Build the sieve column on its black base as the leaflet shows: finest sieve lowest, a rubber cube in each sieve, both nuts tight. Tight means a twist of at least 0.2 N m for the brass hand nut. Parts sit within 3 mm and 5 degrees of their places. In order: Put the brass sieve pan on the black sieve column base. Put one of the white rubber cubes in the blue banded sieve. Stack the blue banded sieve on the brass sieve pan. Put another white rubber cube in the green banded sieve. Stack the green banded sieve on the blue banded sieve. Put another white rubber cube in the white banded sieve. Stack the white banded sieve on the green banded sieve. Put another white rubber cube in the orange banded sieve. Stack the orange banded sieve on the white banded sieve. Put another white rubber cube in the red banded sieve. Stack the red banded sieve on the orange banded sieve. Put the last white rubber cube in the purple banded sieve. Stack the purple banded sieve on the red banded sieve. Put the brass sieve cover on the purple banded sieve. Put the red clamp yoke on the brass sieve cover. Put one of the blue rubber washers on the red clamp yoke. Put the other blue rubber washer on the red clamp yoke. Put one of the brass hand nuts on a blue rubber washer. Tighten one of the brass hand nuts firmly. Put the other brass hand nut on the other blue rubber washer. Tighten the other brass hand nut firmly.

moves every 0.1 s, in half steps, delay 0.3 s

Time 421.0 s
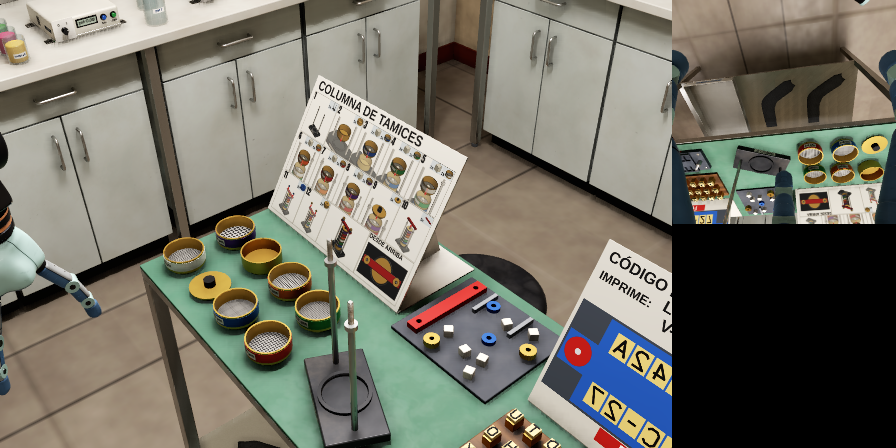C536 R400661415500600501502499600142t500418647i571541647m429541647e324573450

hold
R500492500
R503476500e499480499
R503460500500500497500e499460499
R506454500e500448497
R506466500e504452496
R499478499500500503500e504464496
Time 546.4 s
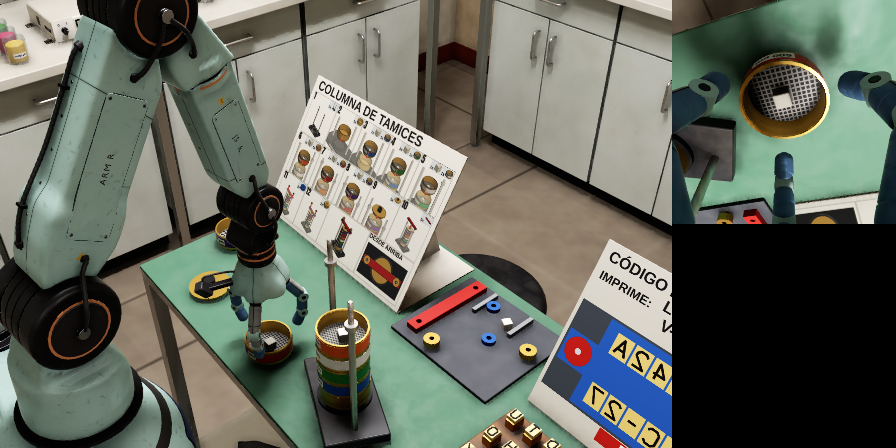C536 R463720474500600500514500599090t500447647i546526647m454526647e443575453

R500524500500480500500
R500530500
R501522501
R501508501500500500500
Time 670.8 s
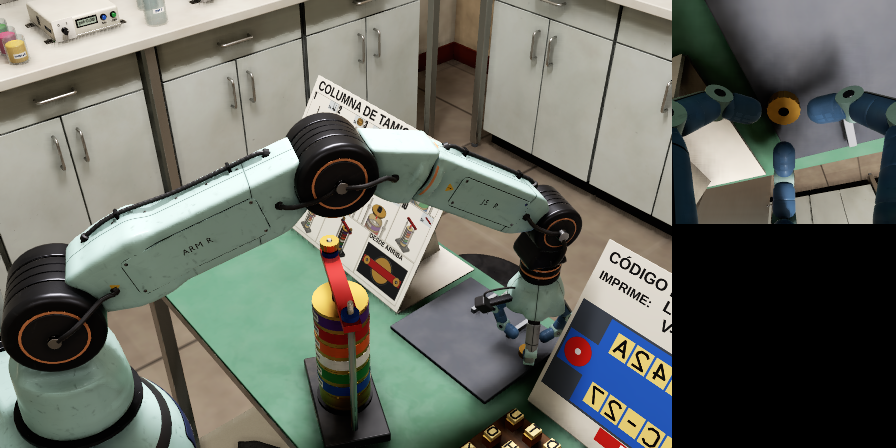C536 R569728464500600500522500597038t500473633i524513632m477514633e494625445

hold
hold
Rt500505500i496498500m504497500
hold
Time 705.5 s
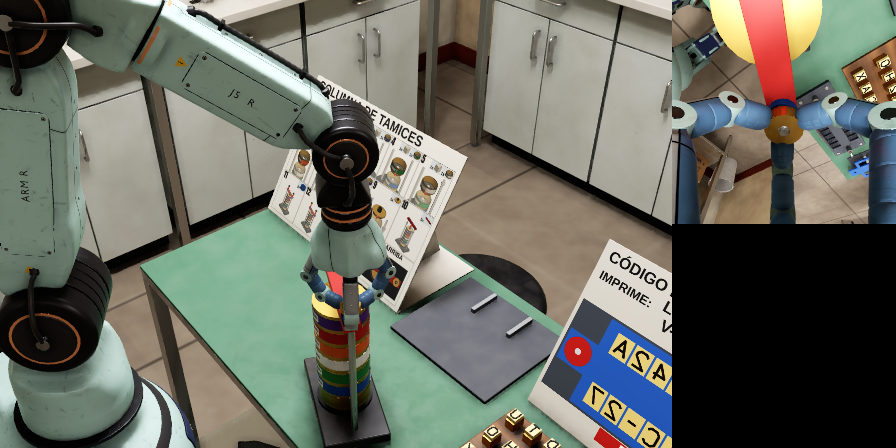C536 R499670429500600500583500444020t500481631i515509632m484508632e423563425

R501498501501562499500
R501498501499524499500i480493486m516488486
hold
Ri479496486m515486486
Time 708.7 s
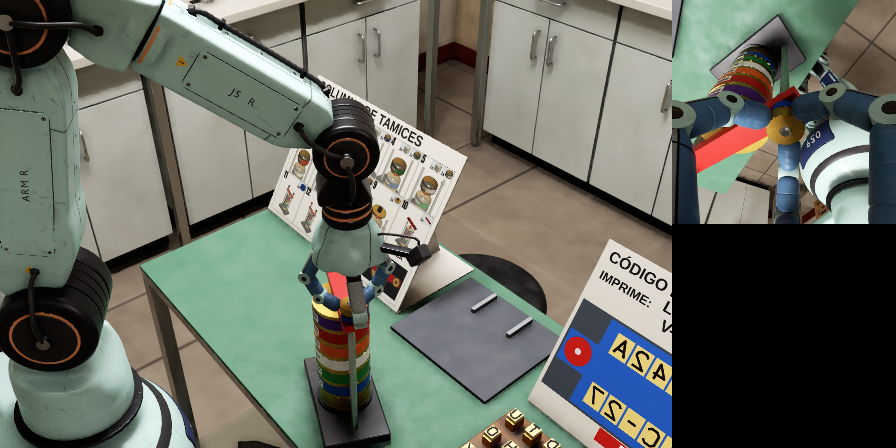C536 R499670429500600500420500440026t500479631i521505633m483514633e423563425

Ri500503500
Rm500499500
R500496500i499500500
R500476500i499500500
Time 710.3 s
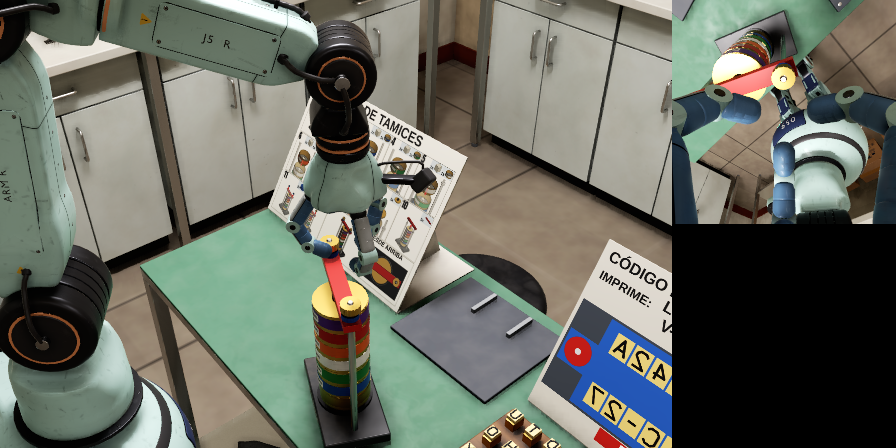C536 R499647429500600500438500422038t500473632i524513632m477514633e414562424

hold
R500502500
hold
hold
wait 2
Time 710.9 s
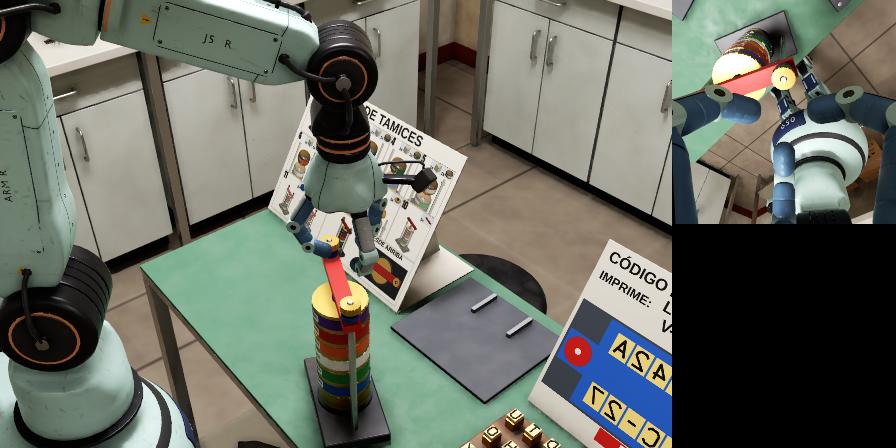C536 R499648429500600500438500422038t500473632i524513632m477514633e414562424

hold
hold
hold
hold
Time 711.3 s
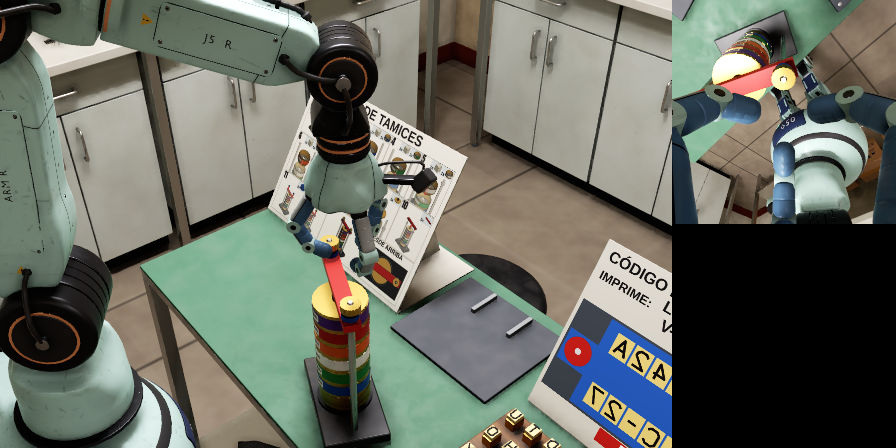C536 R499648429500600500438500422038t500473632i524513632m477514633e414562424

hold
hold
hold
hold
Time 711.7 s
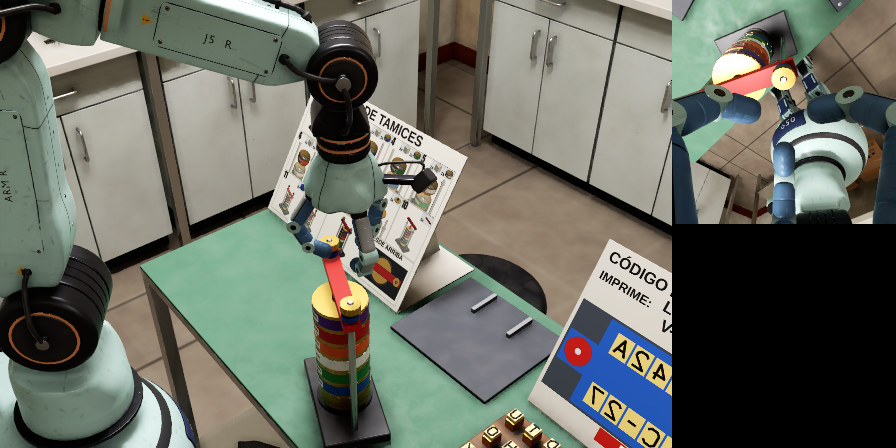C536 R499648429500600500438500422038t500473632i524513632m477514633e414562424

done
